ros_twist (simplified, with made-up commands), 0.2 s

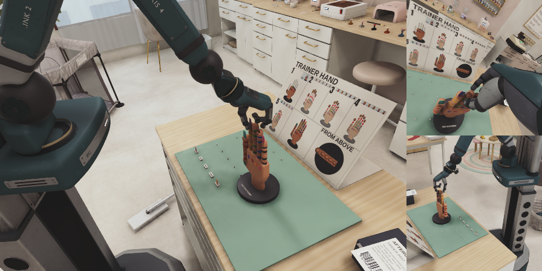R 558 116 252, 1 18 -98, 100 -5 0, 13, tips 15 27 124, 16 66 125, 6 44 74. Base. Camera 465 -512 685, -7 81 -58, 99 0 -12

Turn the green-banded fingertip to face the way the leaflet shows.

twist: {linear: {x: 0.000, y: 0.000, z: 0.000}, angular: {x: 0.00, y: 0.00, z: 0.00}}
gripper: {position: 0.005}
thumb: {thumb_x: 0.001, thumb_y: 0.030, thumb_z: 0.000}
index: {index_x: 0.001, index_y: -0.022, index_z: 0.000}
middle: {middle_x: 0.000, middle_y: 0.000, middle_z: 0.000}
cmd_vel: {linear: {x: 0.000, y: 0.000}, angular: {z: 0.00}}
